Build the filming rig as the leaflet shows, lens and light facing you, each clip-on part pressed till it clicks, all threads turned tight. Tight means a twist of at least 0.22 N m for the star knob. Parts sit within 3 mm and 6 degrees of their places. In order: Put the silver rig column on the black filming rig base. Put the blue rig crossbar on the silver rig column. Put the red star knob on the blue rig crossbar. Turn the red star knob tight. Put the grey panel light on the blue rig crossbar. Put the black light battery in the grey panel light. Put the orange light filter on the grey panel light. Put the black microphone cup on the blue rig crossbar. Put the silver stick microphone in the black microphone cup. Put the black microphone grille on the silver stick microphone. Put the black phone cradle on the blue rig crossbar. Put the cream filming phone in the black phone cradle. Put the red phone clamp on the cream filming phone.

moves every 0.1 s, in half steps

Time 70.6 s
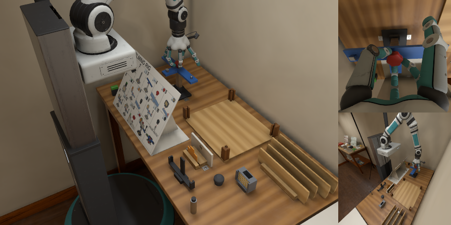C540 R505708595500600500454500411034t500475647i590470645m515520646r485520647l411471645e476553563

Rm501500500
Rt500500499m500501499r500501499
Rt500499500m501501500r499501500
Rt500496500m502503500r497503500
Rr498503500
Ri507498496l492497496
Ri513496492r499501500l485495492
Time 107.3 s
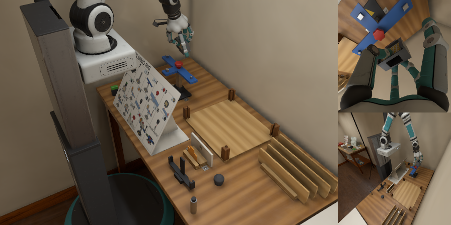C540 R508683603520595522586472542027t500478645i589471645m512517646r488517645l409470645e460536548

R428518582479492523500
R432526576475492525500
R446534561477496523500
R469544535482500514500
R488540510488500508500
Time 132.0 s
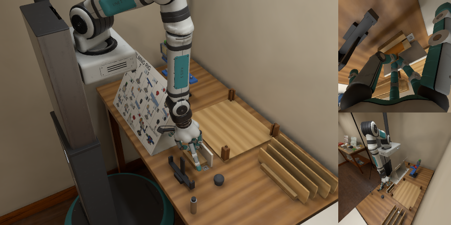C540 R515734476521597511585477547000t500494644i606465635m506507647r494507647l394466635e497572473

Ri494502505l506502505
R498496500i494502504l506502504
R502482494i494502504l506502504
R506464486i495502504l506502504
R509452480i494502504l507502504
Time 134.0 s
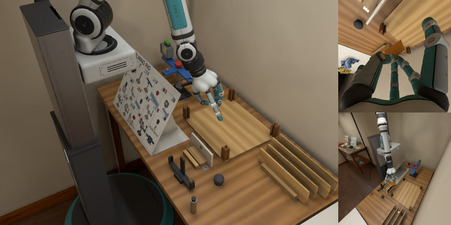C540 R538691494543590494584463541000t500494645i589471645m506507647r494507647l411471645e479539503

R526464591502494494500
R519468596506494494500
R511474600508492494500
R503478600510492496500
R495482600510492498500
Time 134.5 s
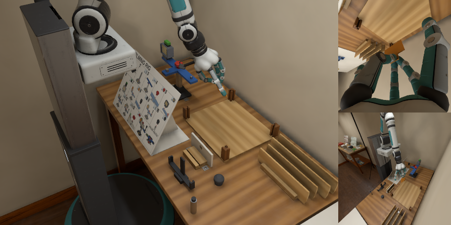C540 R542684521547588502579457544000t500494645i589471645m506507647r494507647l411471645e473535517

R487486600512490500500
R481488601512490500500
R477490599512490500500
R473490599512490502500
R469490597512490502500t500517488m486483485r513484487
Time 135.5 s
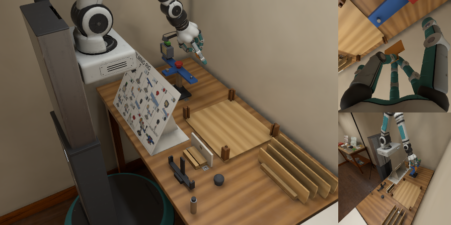C540 R524678575541587526573451547000t500494645i589471645m506507647r494507648l411471645e462532534

R442484584508494510500
R440482582506494512500
R438480580506494514500
R440480574502494514500
R442480566498494514500
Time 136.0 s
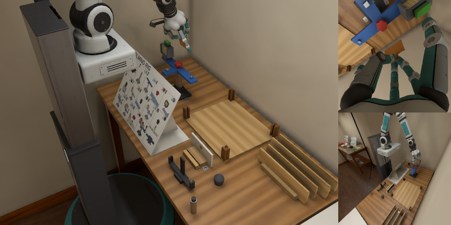C540 R508674596530590531576458550000t500494645i589471645m506507647r494507648l411471645e453530538

R440482566496496512500
R436482568492500512500
R434488570486504512500
R434502568478510513500
R445516555476514511500
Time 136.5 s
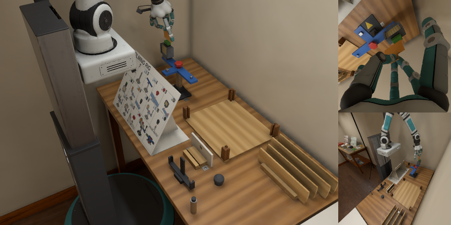C540 R490672615521596517582473551000t500494644i589471645m506507647r494507648l411471645e448532545

R469532531484514508500
R488536508492510506500
R498522498
hold
hold
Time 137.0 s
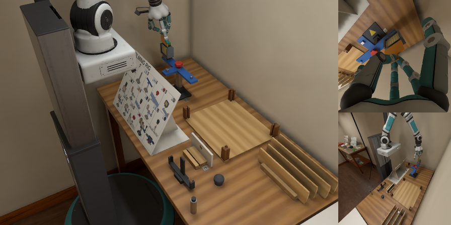C540 R488678617518598510586479547000t500494644i589471645m506507647r494507648l411471645e450536554

R500496496500500500500
hold
hold
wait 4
R498500498498500500500
R496504500492500498500
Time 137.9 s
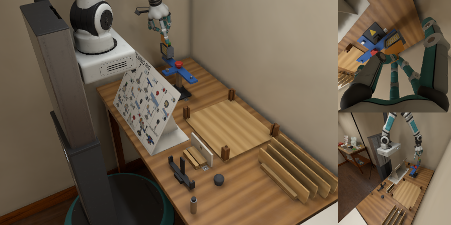C540 R488678617518598509586480547000t500494644i589471645m506507647r494507648l411471645e450536555

R496506504486500496500
R496508506482500496500
R496508502488502498500
R498508498
R500506496
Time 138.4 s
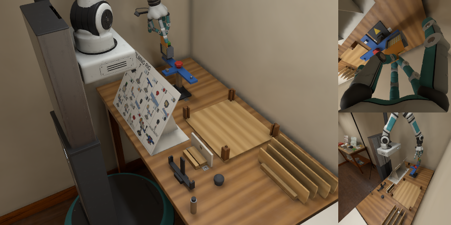C540 R487681618520598498586483548000t500494644i589471645m506507647r494507648l411471645e450539560

R502504498500502500500
R506500502
R502498504
R498498502
R496498504
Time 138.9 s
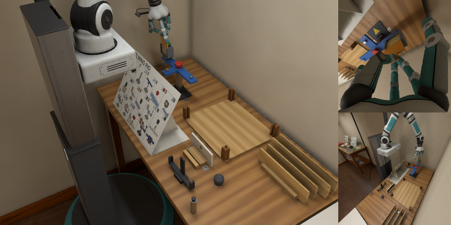C540 R488681619520598498586483548000t500494644i589471645m506507647r494507648l411471645e451540561

R496498504
R496500500502498500500
R500504496502496500500
R500504496502496500500
R500504494504498502500
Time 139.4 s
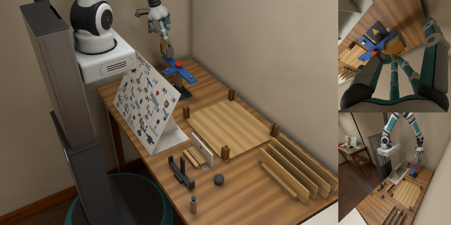C540 R487682620520598499585483549000t500494644i589471645m506507647r494507648l411471645e451541562

R502506492506500504500
R504506490510500506500m485482484r514485487
R504506488512502506500
R502504488510502504500
R500506492
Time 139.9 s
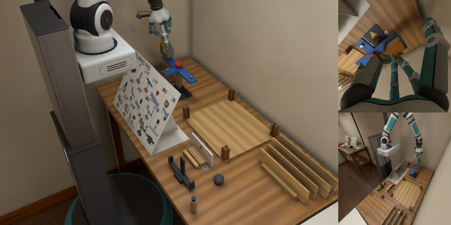C540 R488684618516598507586483547000t500494644i589471645m506507647r494507648l411471645e452540560

R500508496
R500510498
R500510498
R500510498
R500510496
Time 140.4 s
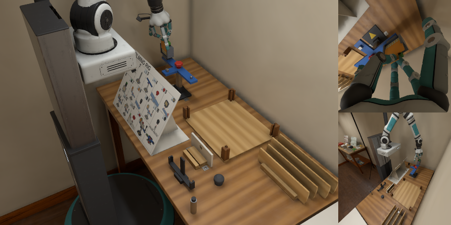C540 R488687618516598507586483547000t500494644i589471645m506507647r494507648l411471645e454541562

R498508496
hold
R500500498
hold
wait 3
R500498496
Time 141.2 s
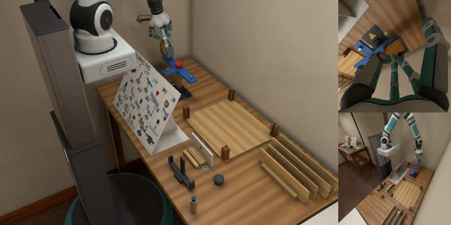C540 R488689618516598507586483547000t500494644i589471645m506507647r494507648l411471645e454542563

R500498494
hold
hold
hold
Rt499500500m503504501r497504501
hold
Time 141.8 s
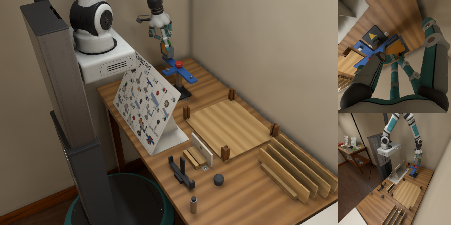C540 R488689618516598508586483547003t500494645i589471645m507509648r493509648l411471645e454542562

Rm503504501r497504501
Rm504504501r496504501
Rm504504500r496504500
Rm503504500r496504500
Rm503505500r497504500
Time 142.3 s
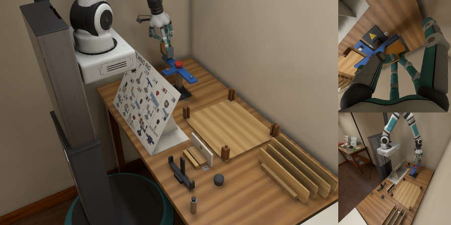C540 R488689618516598507586483547013t500494645i589471645m511515648r488515648l411471645e454542562

Rm503505500r497505500
Rm503505500r497505500
Rm503504500r497505500
Rm503504500r496506501
Rm503504500r496506501
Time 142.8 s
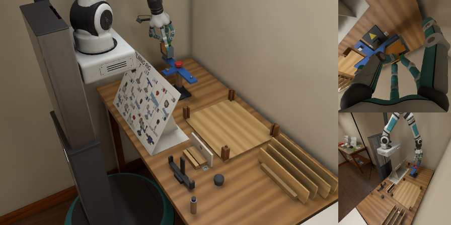C540 R488689618516598507586483547024t500494645i589471645m516521648r484522649l411471645e454542562

R500500498m504505500r495507501
R500504498m504505500r495507501
R500508498m504506501r495507501
R500508498m505507501r495507501
R500508498m505507500r495507500
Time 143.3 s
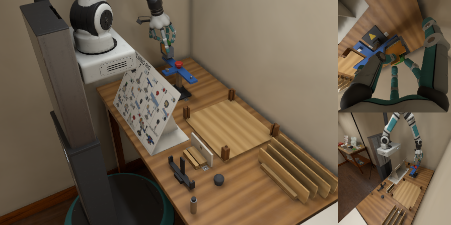C540 R488691618516598508586483547039t500494645i589471645m522529649r477532650l411471645e454543563

R500510496m504506500r495507500
R500512496m505506500r495507500
R500512498m505507500r495507500
R500510498m506508500r495507500
R500508498m505508500r495507500
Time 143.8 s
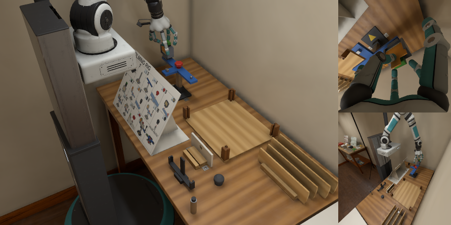C540 R488694618516598507586483547056t500494645i589471645m529539649r469542650l411471645e455545566

R500510498m505508500
R502510498m505507499r498503499
R500510498
R500506498
Rm501501500
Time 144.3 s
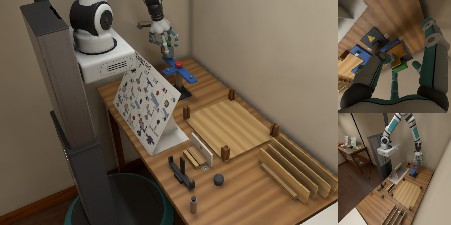C540 R488697618516598507586483547066t500493645i589471645m535547648r467546649l411471645e456546567

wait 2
Rt500499500i507498497m497496500r503496500l493498497
Rt500469501i519494488m488484498r511486497l482494489
R500496498t500453499i517495489m491487498r508489497l482494489
R500496496t500463499i513496491m496495499r503496498l485495489
R500494496t500483499i509497493m502504500r497504499l491497492
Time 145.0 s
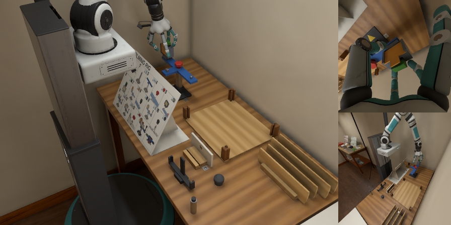C540 R488696618516598508586483547074t500452646i607465634m526535646r475535647l392465634e456546567

Rt500494501i506498495m505507500r494508500
Rt500494501m506509500r493509500
Rt500493501m506508500r494508500
Rl498499498
Rt500498500
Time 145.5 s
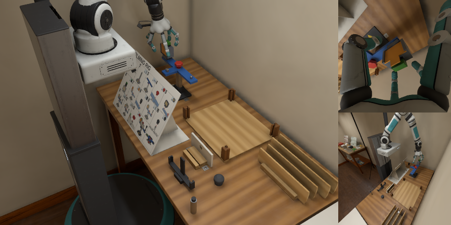C540 R488696618516598507586483547098t500442647i612464630m533546647r467546647l391465632e456546567

R498494496t500502500m499498500r501498500l497499497
R498466496t500506500m496495500r504495500
R494440500502498498500t500509500m494492500r506492500
R476444509512484494500t500511500m493491500r507491500
R450464517520468489500t500502500m499498500r501499500
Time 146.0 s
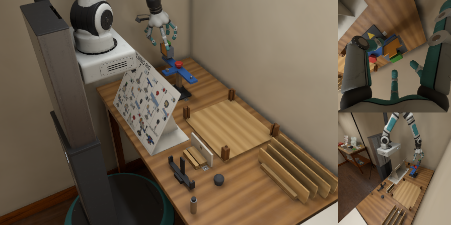C540 R486687619517598512583479551082t500451647i612464630m528540647r471539647l391465632e452540561

R423488528516456492500t500510498i499500500m495493499r505493499l498499498
R405508531506450496500t500503500i501500499m499498500r501498500l497499497
R404532519496450502500t500503500m498497500r502497500
R410552504490452506500t500510498i501500499m494492498r506492498l499500499
R418568490486458506500t500502500i503499497m499499500r501499500l497499497
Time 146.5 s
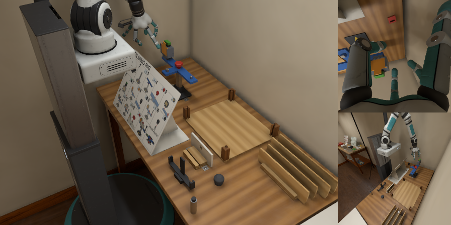C540 R462691625511597522553476581068t500459646i610465632m525534646r475534646l391465633e444541565

R425576478484464506500t500498500
R431582472482468506500t500495501
R435584470482470506500
R437584466482470504500i504499496
R441582464482472504500l496499496
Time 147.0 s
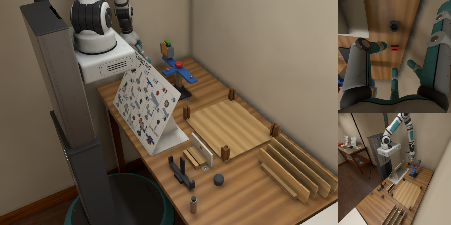C540 R443714618502600507526493596069t500458646i610465632m525534646r475534646l391465633e439555581

R451570467486478502500
R463552475492482502500i504498496
R480528485
Ri503499497
Ri500500499
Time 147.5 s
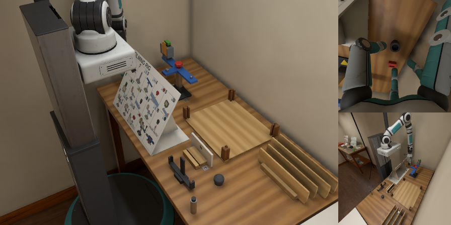C540 R435726612500600500513500599069t500458646i613463629m525534646r475534646l391465632e434565589

hold
R500502498t500501500m499499500r501499500
R498522498t500504500i501500500m497496500r503496500
R498544498t500508500
R498554498t500504500m497496500r503496500
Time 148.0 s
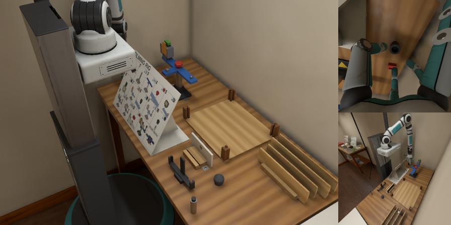C540 R435731613500600500513500599062t500462646i614463628m523532646r477532646l391465632e434569592

R498554498t500504500i499500501m497496500r503496500
R498552496t500503500m497496500r503496500
R500546496t500503499m499498499r501498499l497499497
R500526496t500512496i497501503m494492497r506492497l499499499
Rt500499500i499500500m501500500r500500501l497499497
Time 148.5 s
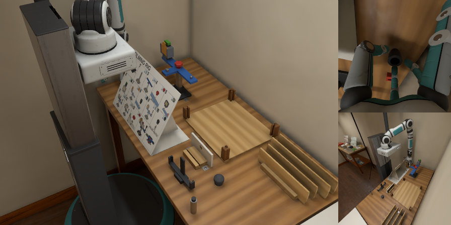C540 R435744612500600500513500599048t500469645i613463629m519526645r481526645l391465633e434581597

R500498498t500505499i499500501m497495499r503496499l498499498
Rt500495503i502499498m502503502r498502502l496499496
R500500498t500498502i503499497m501501502r500500501l497499497
Rt500500501m499499501r502498501
R500500498t500506500i501500499m496495500r504494500
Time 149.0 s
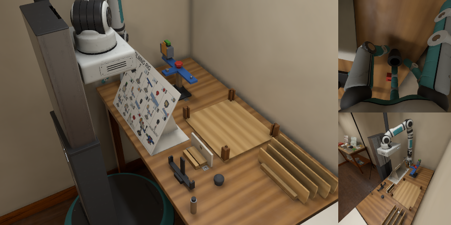C540 R435744612500600500513500599047t500469647i612464630m519525647r482525647l390464632e434581598

R500502498t500510500m494492500r506492500
Rt500510500m497496500r503496500
R500500498t500505500m497496500r503495500
Rt500505497m496495497r504495497
Rt500516490i499500501m490486491r510486491l501500500
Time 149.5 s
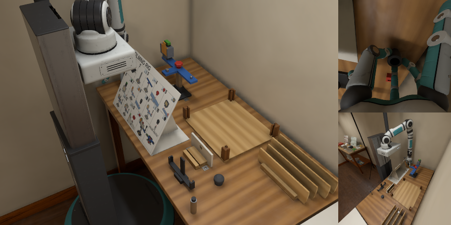C540 R435745612500600500513500599032t500476647i611464631m514520647r486519647l390464632e434581598

Rt500525484i496501504m486480486r514480486l504501503
R500496498502498500500i493502506r513482487l506502505
R500476498508498500500t500527482i493503506m485480485r515480485l504502503
R500454498516500500500t500527482i494502505m484479485r515479485l502501502
R506440500526500499500t500528481i495502503m484478484r515479484l501500501
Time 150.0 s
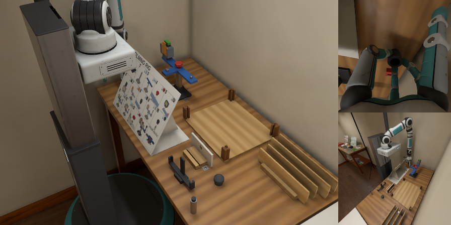C540 R435739613500600509512491599029t500478646i603467638m514519646r487518646l400468640e434577596

R514432506534500497500i497501502r515478484
R526420517534502495500i498501501
R537410525532504495500i495501503
R545408527528506495500
R551408525522508495500i495501503
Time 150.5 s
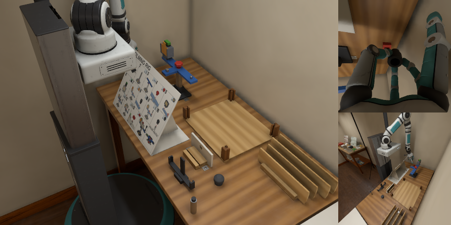C540 R444716620505593537515463592029t500478645i596468642m514519646r487518646l400467640e439558584

R555408519516510496500
R556408512512510496500
R560410502508512496500
R564412492506514496500i498501501r516478484
R570418482504516496500
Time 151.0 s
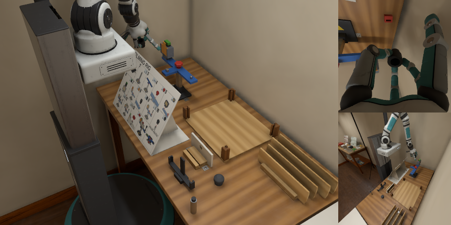C540 R461691622513589544523454586029t500478645i593469643m514519646r487518646l400467640e444540564

R577428472502518498500
R585444464502520498500
R589462454500522496500i498501501
R591482446500524496500
R590498438498526498500
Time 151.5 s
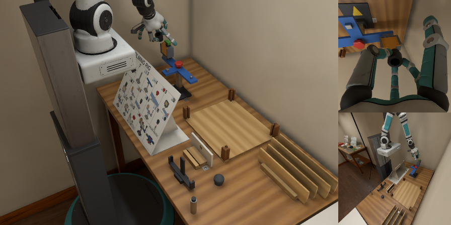C540 R485680610523588541539453579029t500478645i591470644m514519646r487518646l400467640e448533548

R588512432496526500500
R584520426494526500500
R578524422492526502500
R572526418490526506500
R566530414486528510500
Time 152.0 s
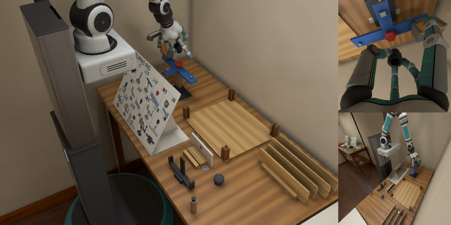C540 R506686590528592528559461570029t500478645i591471645m514519646r487518646l400467640e459534544

R562532412482526514500
R556534416481524521500
R550536423481522525500
R540534439479516529500
R527530459479510531500t500527482i499500500m484477483
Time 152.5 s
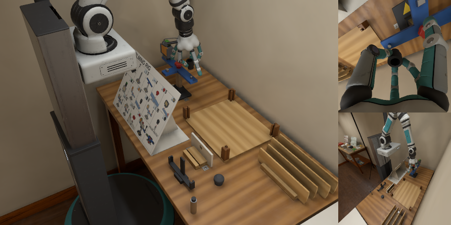C540 R519695571509599507577488562029t500478645i591471645m514519646r487518646l400467640e474541543

R513532480483504522500
R504532492490500514500
R498518498496500506500i499500500r515478484
R498504498
hold
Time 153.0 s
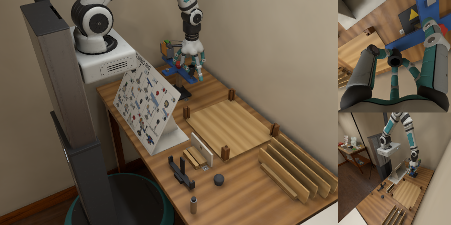C540 R519701570500600500579500562029t500478645i589471645m514519646r487518646l400467640e481547546

hold
hold
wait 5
R498502496
R498506494502500498500
R498510496
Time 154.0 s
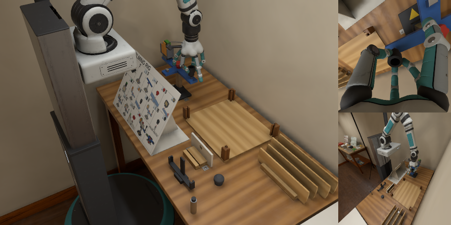C540 R519702569501600501579499562029t500478645i589471645m514519646r487518646l400467640e481547546

R500510496
R500510498
R500508498
R498508498
R498510498
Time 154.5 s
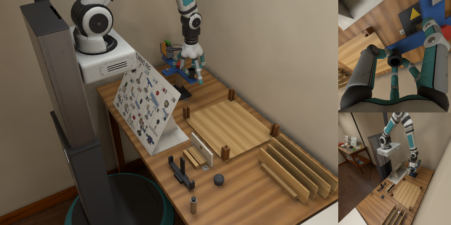C540 R519705569501600501579499562029t500478645i589471645m514519646r487518646l400467640e483549547

R500510498
R500510498
R500510496
R498510496
R498514498
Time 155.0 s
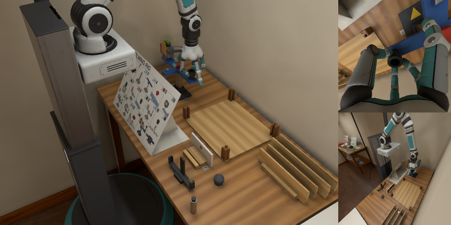C540 R519707569501600501579498562029t500478645i589471645m514519646r487518646l400467640e485551548

R498520498
R498520496
R500498498
hold
hold
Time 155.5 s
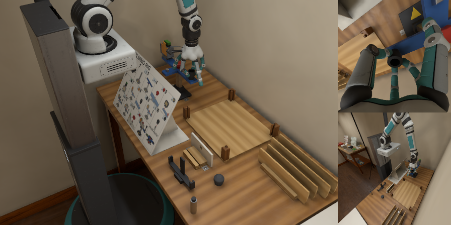C540 R519707569501600501579499562029t500478645i589471645m514519646r487518646l400467640e485551548

hold
R498502498
hold
Rt500523486m487482488r513482488l500501500
R498500498t500509495m495493496r505493496l499500500
Rt500499500m500500501r500500501
R498500498m500501500r500501500l499499499
R498498496
Rt500500499m500500499r500500499l501500501
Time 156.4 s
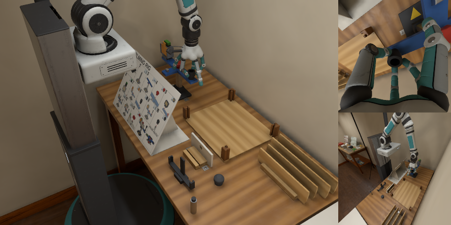C540 R519707569501600501579499562033t500476646i589471645m515521646r486520646l401468640e485551548

R498498498t500498499m501501499r499501499
Rt500496499m502503499r497503499l500500501
Rt500497500
R500496496t500498502i524492484m501501501r499501501l489497491
R500476496502500496500t500501502m499498501l486496488
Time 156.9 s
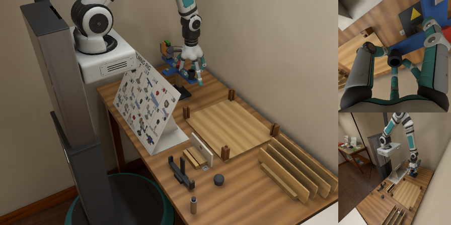C540 R519707569501600501579499562040t500472645i594469642m517523646r484522646l400467640e484550548

R500456494506500492500r501499501l487496489
R503454480510504484500t500505498i505499496m497496498r503496498l492497493
R513464460513510474500t500501500i502500498m499500500r500499500l494498495
R524474435515518470500t500504499m498498499r502497499l497499497
R532480413513526472500t500508496i497501502m496494497r504494497l501500501
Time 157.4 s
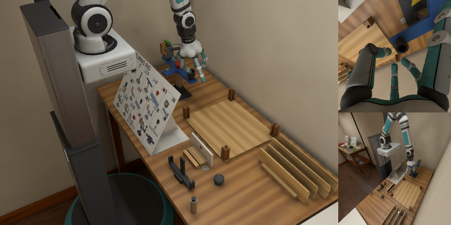C540 R523697562520598510581478555034t500475646i611464631m515521646r485520646l388464630e477541538

R535486401509528476500t500499501i503499497m501501501r499501501l499500499
R537490397507528480500i504499496
R533492395504530484500i504499496
R529490393502530486500i504499496l498499498
R523490393500530488500i502499498r500501500l497499497
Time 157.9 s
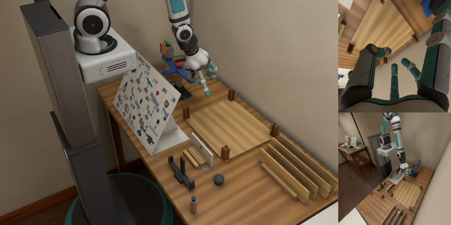C540 R533694535539592508587460530036t500474647i609465632m515521646r485521647l389464631e479539524

R517488394500530492500
R511488394500530494500
R507488392498530496500i504499496
R499492392498530498500
R491494392498528500500
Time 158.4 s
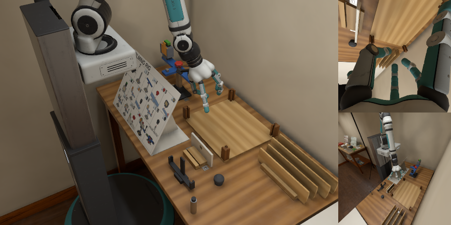C540 R536691506545589496590456505036t500474647i610465632m515521647r485521647l388464630e478538511

R483498392498528500500i504498496
R479504395498530500500
R471512397498530500500i503499497
R467516399498530498500i500500499
R465522401498528498500
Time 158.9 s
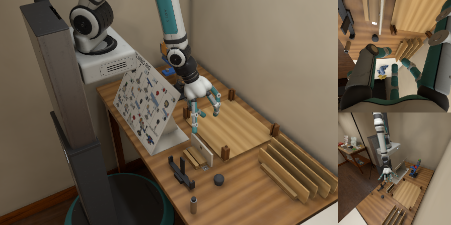C540 R530693477543589484587455481036t500474647i612464630m515521647r485521647l388464630e477539497

R463526403498528500500i501500499
R463530403500528502500i502499498
R463534405502528504500
R465538407502526508500i504499496
R469542407504526510500
